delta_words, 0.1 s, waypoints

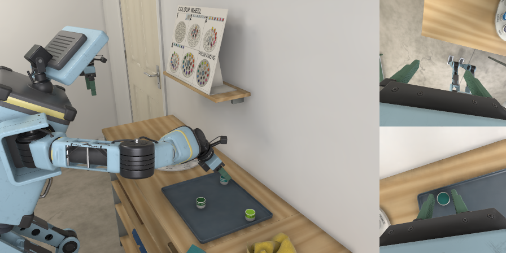R 109 674 1124, 55 81 21, 37 -1 -93, 42. L -494 453 1580, 0 100 0, 44 0 -90, 110. Base. Camera 717, -1 39 92, 100 4 0

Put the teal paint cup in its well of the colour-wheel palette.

R down 9 tipaway 0 B500500500
